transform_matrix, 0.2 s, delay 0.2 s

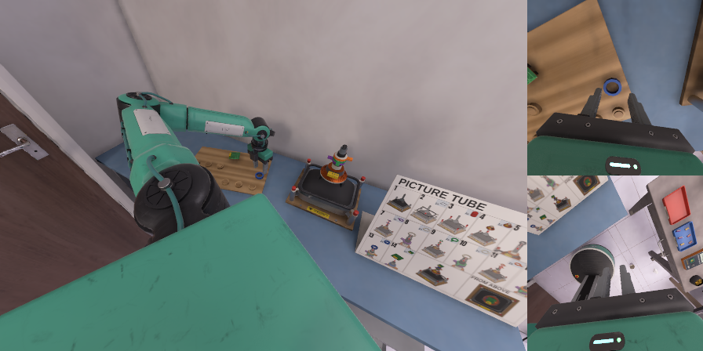R 453 -291 339, 1 0 -100, 17 -99 0, 18. L 381 577 66, 1 -1 -100, 24 -97 1, 50. Base. Head 59 47. Camera 94 70 643, 35 58 -73, 86 -52 0
right matrix: 0.985 0.171 0.007 0.453 0.171 -0.985 -0.004 -0.291 0.007 0.005 -1.000 0.339; gripper: 0.018
left matrix: 0.972 0.237 0.006 0.381 0.237 -0.971 -0.008 0.577 0.004 0.009 -1.000 0.066; gripper: 0.050
base: 0.000 0.000 0.000
head: 1.030 0.819

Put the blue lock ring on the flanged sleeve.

right matrix: 0.985 0.171 0.007 0.454 0.171 -0.985 -0.004 -0.291 0.006 0.005 -1.000 0.339
left matrix: 0.971 0.240 0.008 0.377 0.240 -0.971 -0.009 0.582 0.006 0.010 -1.000 0.046
head: 1.027 0.819
